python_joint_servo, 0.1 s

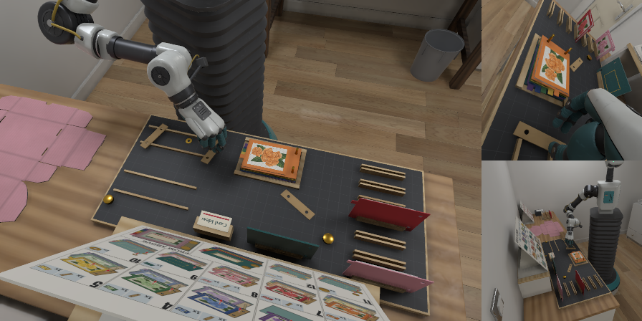R joints -33 43 128 15 -54 22, 315 -346 65, 2 -12 -99, 99 13 1, 19, tips 15 30 125, 24 64 126, 6 64 126, -10 40 66, -21 39 59. Torso joints 428. Base. Camera 696 -639 725, -37 39 -85, 75 66 -3
arm.servo_j([-0.571, 0.743, 2.233, 0.261, -0.944, 0.383])
arm.gripper.move(0.019)
arm.move_thumb(0.015, 0.030, 0.125)
arm.move_index(0.024, 0.064, 0.126)
arm.move_middle(0.006, 0.064, 0.126)
arm.move_ring(-0.010, 0.040, 0.066)
arm.move_little(-0.021, 0.039, 0.059)
torso.move(0.428)
base.move(0.000, 0.000, 0.000)

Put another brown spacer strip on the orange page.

arm.servo_j([-0.567, 0.730, 2.225, 0.260, -0.941, 0.370])
